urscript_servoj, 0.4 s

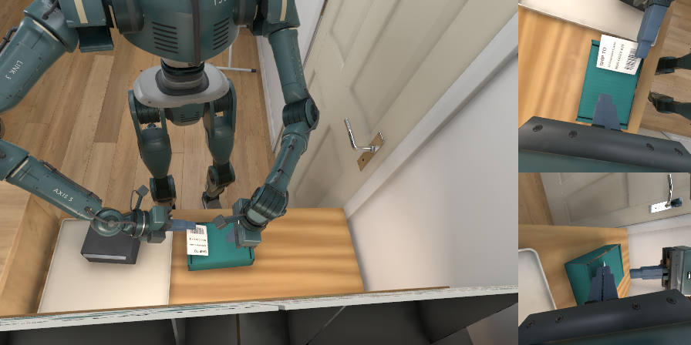R joints 65 48 -110 88 -6 28 -33, 439 -97 83, 14 88 -46, 4 46 89, 0. L joints 51 7 -53 66 57 -88 -60, 512 -6 108, -7 -29 -95, -97 24 0, 0. Torso joints 495. Base. Camera 763 -159 875, -46 32 -83, 36 92 16
servoj([1.1309, 0.8319, -1.9258, 1.5350, -0.0978, 0.4893, -0.5705]) # right
rq_move(254) # right
servoj([0.8891, 0.1165, -0.9227, 1.1573, 0.9944, -1.5420, -1.0445]) # left
rq_move(255) # left
set_torso([0.495])
set_base([0.000, 0.000, 0.0000])

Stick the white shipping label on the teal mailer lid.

servoj([1.1367, 0.8282, -1.9262, 1.5397, -0.0969, 0.4855, -0.5622]) # right
set_base([0.000, 0.000, -0.0004])
